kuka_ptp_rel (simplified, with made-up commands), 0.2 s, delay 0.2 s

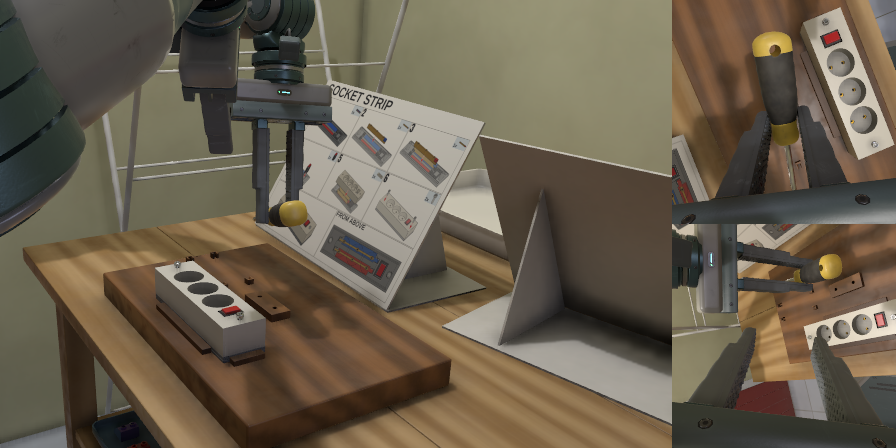R joints 114 66 -90 122 -63 58 -99, 529 -187 307, 28 65 -71, -27 -65 -71, 56. L joints 99 8 -90 75 110 -80 -29, 628 -108 162, -11 -29 -95, -99 12 8, 27. Torso joints 606. Base. Camera 276 -952 463, 44 84 -32, 89 -45 5

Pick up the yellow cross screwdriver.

R: PTP_REL {A1 -0.04, A2 0.05, A3 0.00, A4 -0.04, A5 0.03, A6 0.00, A7 -0.10}
L: PTP_REL {A1 -2.79, A2 2.82, A3 4.15, A4 3.34, A5 2.46, A6 1.71, A7 -4.76}
L: GRIP(0.0)
